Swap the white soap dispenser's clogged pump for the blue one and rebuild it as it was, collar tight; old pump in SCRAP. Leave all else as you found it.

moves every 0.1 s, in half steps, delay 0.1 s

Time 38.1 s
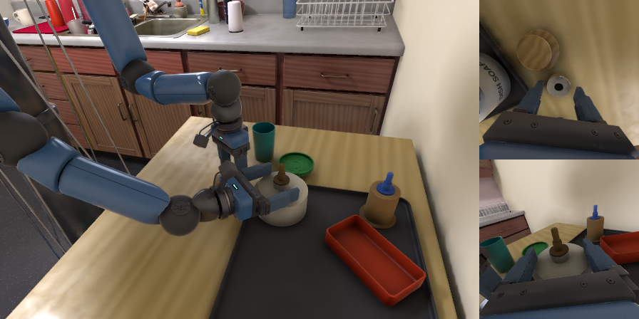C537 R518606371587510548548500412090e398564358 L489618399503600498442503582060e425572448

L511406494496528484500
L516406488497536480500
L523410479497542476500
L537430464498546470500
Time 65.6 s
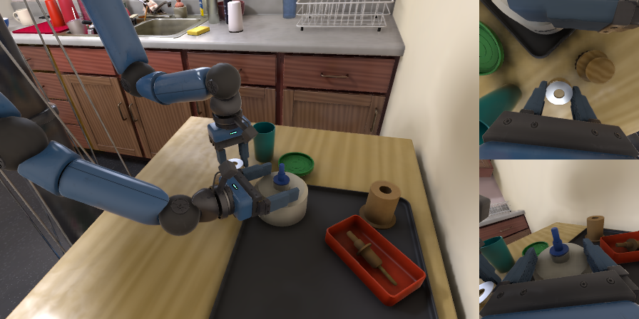C537 R517606371587510548548500413090e396567359 L489614399505600496409503459047e425574448

L513406490488494484500
L522408481486492484500
L536414469486490486500
L552434450489488492500
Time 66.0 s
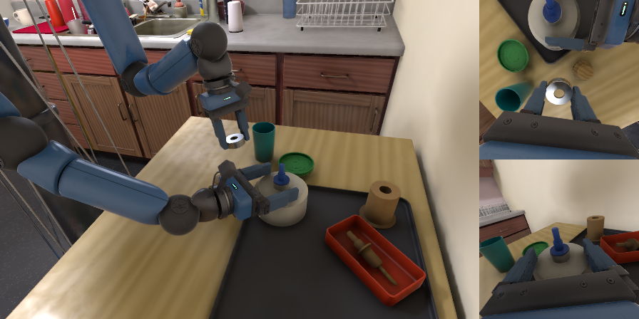C537 R517606371587510548548500413090e396567359 L493593395518597486412510453047e427573446

L564456436491488495500
L572480427494488499500
L574496425496488503500
L572504427499488506500
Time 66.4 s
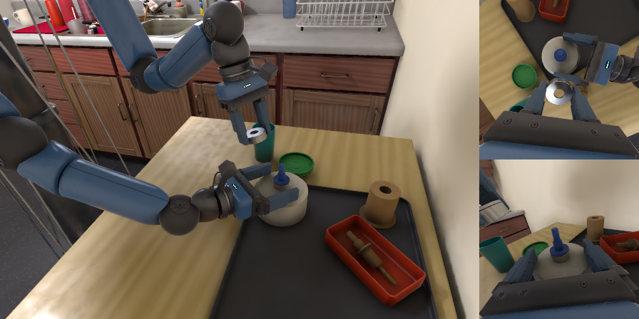C537 R517606371587510548548500412090e396567359 L507587380521596484417508444047e440566435

L565508434506488511500
L546514455515492522500
L523520477522496529500
L509526493518498524500
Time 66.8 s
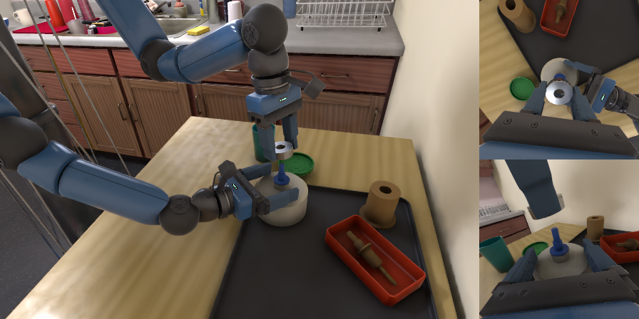C537 R517606371587510548548500412090e396567359 L516588371509599492420503440047e451555425

L504528497510498513500
L504520501505500505500
hold
L504502499
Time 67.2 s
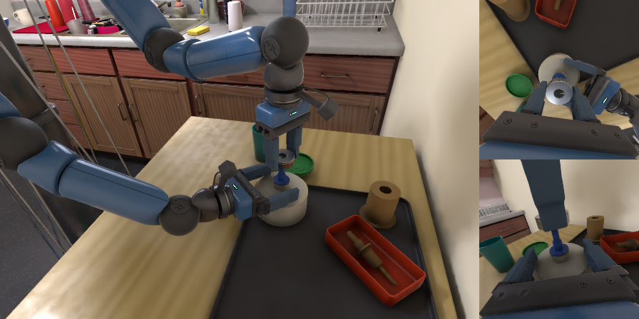C537 R517606371587510548548500412090e396567359 L516592371500600500420500439047e456548421

hold
L506506497
L506522497
L506536497
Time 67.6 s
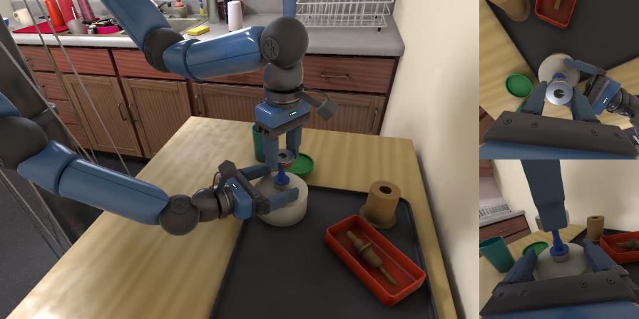C537 R517606371587510548548500412090e396567359 L516594370501600500420500439047e456548421

L504548499
L504550499
L504544499
L506532497
